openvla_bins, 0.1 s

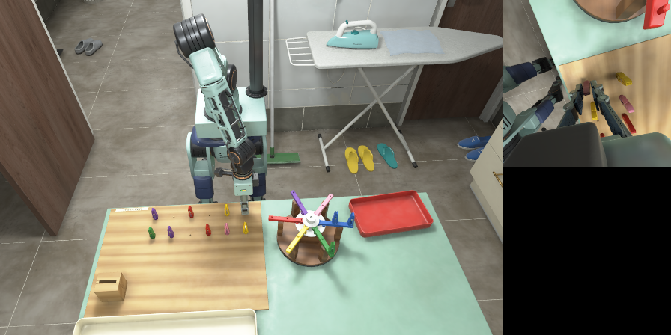R -25 140 1329, 2 67 74, 5 74 -67, 20. Base. Camera 1131, -2 -67 -74

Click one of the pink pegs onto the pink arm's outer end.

128 128 128 128 128 128 1 128 128 128
